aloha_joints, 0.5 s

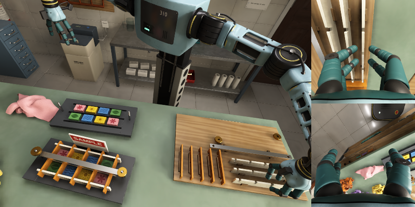R joints 129 84 -114 118 -79 101 124, 383 -360 1096, 0 0 -100, 0 100 0, 112, tips 19 -66 131, 19 66 131, -19 66 131, -19 -66 131. L joints 103 90 -123 55 -78 74 -6, 319 707 918, 0 0 -100, 86 50 0, 24, tips 18 20 131, 19 -20 131, -19 -19 131, -19 20 131. Torso joints 739. Base. Camera 734 432 1500, -56 -35 -75, -60 80 7
[1.795, 1.563, -2.142, 0.957, -1.366, 1.292, -0.107, 0.21, 0.018, 0.020, 0.131, 0.019, -0.020, 0.131, -0.019, -0.019, 0.131, -0.019, 0.020, 0.131, 2.259, 1.462, -1.998, 2.060, -1.385, 1.765, 2.172, 1.00, 0.019, -0.066, 0.131, 0.019, 0.066, 0.131, -0.019, 0.066, 0.131, -0.019, -0.066, 0.131, 0.739, 0.000, 0.000, 0.000]

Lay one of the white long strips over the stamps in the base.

[1.739, 1.533, -2.176, 0.931, -1.296, 1.231, -0.124, 0.09, 0.018, 0.012, 0.132, 0.019, -0.013, 0.132, -0.019, -0.009, 0.131, -0.019, 0.013, 0.132, 2.260, 1.462, -1.998, 2.060, -1.385, 1.765, 2.172, 1.00, 0.019, -0.066, 0.131, 0.019, 0.066, 0.131, -0.019, 0.066, 0.131, -0.019, -0.066, 0.131, 0.739, 0.000, 0.000, 0.000]
